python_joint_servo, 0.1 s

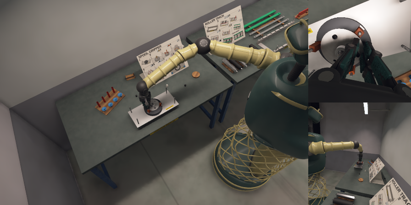R joints 100 -7 63 58 -67 -73 -55, 846 248 962, 0 -1 -100, 92 40 0, 14. Torso joints 707. Base. Camera 266 916 2289, 34 -44 -83, -88 -47 -11
arm.servo_j([1.741, -0.117, 1.105, 1.017, -1.163, -1.267, -0.953])
arm.gripper.move(0.014)
torso.move(0.707)
base.move(0.000, 0.000, 0.000)

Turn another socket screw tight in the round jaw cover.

arm.servo_j([1.744, -0.122, 1.094, 1.011, -1.150, -1.262, -0.869])
arm.gripper.move(0.002)
